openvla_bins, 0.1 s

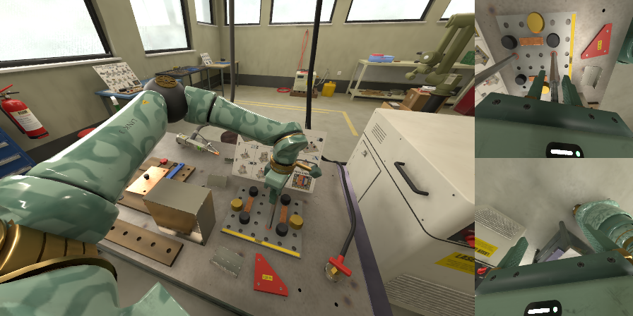R 505 400 61, -1 80 60, -85 31 -43, 110. L 123 123 513, -1 80 60, -57 49 -66, 34. Base. Head 33 37. Camera 608, 0 -80 -60

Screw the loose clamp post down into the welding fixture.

128 128 128 128 128 128 255 128 128 128 128 95 102 78 128 128 128 128 128
